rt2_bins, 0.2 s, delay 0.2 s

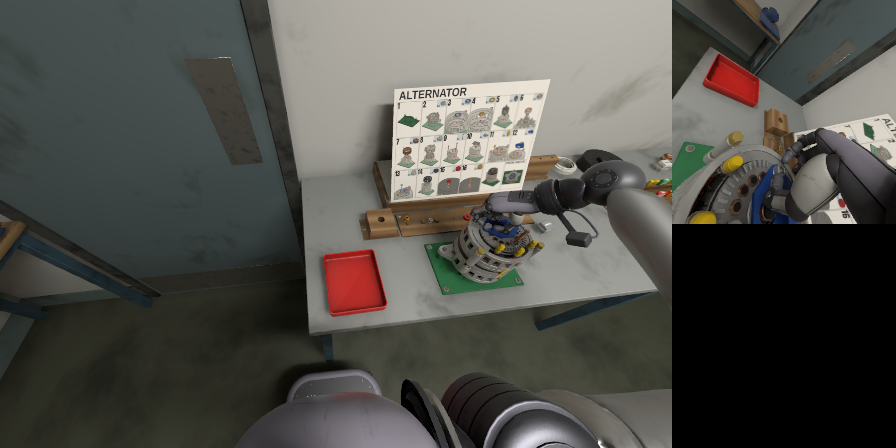R 399 -375 166, 0 0 -100, 60 80 0, 9, tips 14 24 90, 15 54 91, 5 37 57, -8 34 52. Base. Head -6 54. Camera 122 -10 613, 58 -6 -81, -10 -100 0

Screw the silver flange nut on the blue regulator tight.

0 127 128 127 126 129 143 238 128 131 128 128 124 128 128 128 128 128 128 128 128 128 128 128 128
